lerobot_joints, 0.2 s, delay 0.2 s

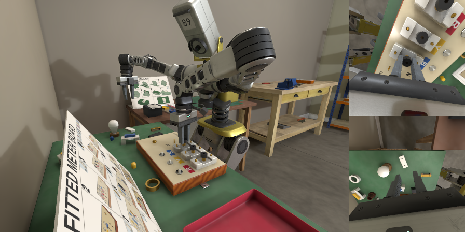R joints 126 64 -114 115 -73 92 125, 380 -279 1001, 0 -1 -100, -97 -24 0, 32. L joints 118 45 -125 140 -89 66 -165, 278 159 882, 0 0 -100, 96 28 0, 22. Torso joints 362. Base. Camera 621 705 1183, -46 -84 -29, -87 49 -2
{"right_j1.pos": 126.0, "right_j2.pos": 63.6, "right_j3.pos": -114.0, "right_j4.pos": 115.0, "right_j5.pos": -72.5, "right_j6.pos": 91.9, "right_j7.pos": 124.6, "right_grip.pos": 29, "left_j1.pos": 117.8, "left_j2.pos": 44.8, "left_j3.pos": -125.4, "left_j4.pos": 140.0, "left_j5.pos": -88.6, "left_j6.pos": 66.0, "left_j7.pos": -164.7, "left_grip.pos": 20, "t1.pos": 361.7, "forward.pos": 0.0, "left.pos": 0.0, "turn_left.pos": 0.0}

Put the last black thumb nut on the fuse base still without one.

{"right_j1.pos": 126.0, "right_j2.pos": 63.6, "right_j3.pos": -114.0, "right_j4.pos": 115.0, "right_j5.pos": -72.5, "right_j6.pos": 91.9, "right_j7.pos": 124.6, "right_grip.pos": 29, "left_j1.pos": 117.5, "left_j2.pos": 44.9, "left_j3.pos": -125.4, "left_j4.pos": 139.8, "left_j5.pos": -88.2, "left_j6.pos": 65.9, "left_j7.pos": -166.2, "left_grip.pos": 29, "t1.pos": 361.7, "forward.pos": -0.1, "left.pos": 0.0, "turn_left.pos": 0.0}
